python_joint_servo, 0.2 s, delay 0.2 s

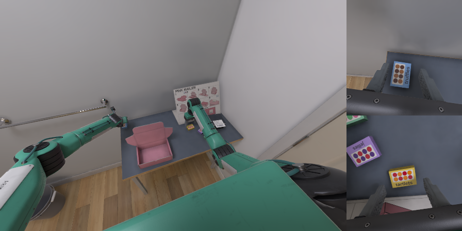R joints 31 15 -6 71 16 -100 -5, 659 -359 843, 1 -1 -100, -9 100 -1, 71. L joints 68 16 -100 47 48 -33 55, 854 156 846, 64 -5 -76, -8 -100 1, 57. Torso joints 764. Base. Camera 134 -27 1556, 66 -23 -72, -33 -94 0
right.servo_j([0.540, 0.266, -0.099, 1.235, 0.276, -1.752, -0.084])
right.gripper.move(0.071)
left.servo_j([1.181, 0.271, -1.740, 0.814, 0.839, -0.573, 0.967])
left.gripper.move(0.057)
torso.move(0.764)
base.move(0.000, 0.000, 0.000)

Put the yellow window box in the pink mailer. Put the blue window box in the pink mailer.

right.servo_j([0.528, 0.263, -0.102, 1.188, 0.273, -1.694, -0.095])
left.servo_j([1.136, 0.230, -1.732, 0.712, 0.862, -0.511, 0.910])
